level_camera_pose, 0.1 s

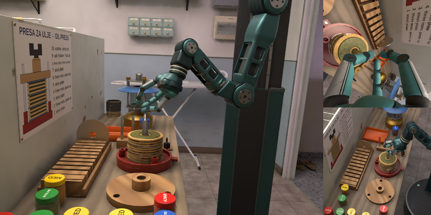R -55 185 948, -72 67 18, -38 -59 71, 18, tips 0 -17 152, 15 9 152, -15 9 152. Base. Camera 374, 1 20 98, 100 -4 0
R486546487428567518462441571018t500500500i500500500m500500500 B500500500

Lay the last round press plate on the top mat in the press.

R477546494429569515470452582018
